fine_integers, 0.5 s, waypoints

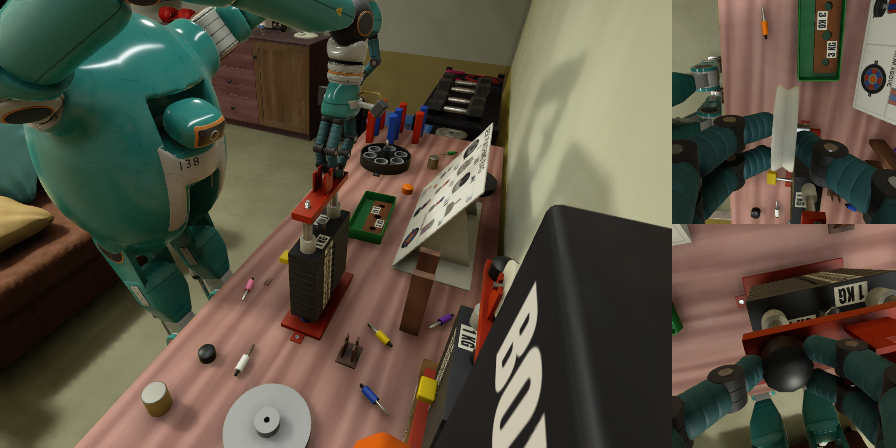R 462 1 312, 0 -12 -99, -14 -98 12, 23, tips 0 -20 145, 12 20 147, -12 20 146. L 413 214 414, -4 0 -100, 100 -1 -4, 9, tips 0 13 145, 12 -13 146, -12 -13 146. Base. Camera 675 -569 623, -28 75 -60, 93 37 4
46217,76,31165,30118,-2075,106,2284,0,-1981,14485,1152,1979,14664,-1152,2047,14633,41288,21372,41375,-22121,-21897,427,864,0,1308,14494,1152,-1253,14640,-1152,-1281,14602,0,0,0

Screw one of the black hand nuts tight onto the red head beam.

46291,-11,31267,30035,-2777,246,904,0,-1697,14387,1152,1694,14585,-1151,1767,14556,41305,21334,41392,-22121,-21896,426,0,0,-173,13845,1152,24,14143,-1151,-190,14205,-11,2,-2
